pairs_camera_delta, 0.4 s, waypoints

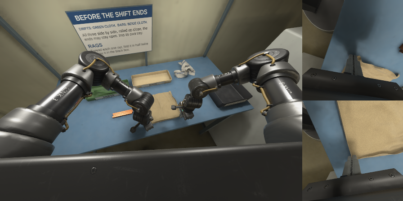R 212 107 705, -3 50 87, -24 -84 48, 2. L -25 158 675, 8 41 91, -49 -78 40, 1. Base. Head -3 57. Camera 669, 0 -54 -84

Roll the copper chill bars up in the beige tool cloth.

R: position x=+0 y=+0 z=+0 grip=-2 | L: position x=-1 y=+1 z=-1 rotation rx=-0.5 ry=+0.0 rz=+0.0 grip=+19 | base forward=+0 left=+0 turn_left=+0.0
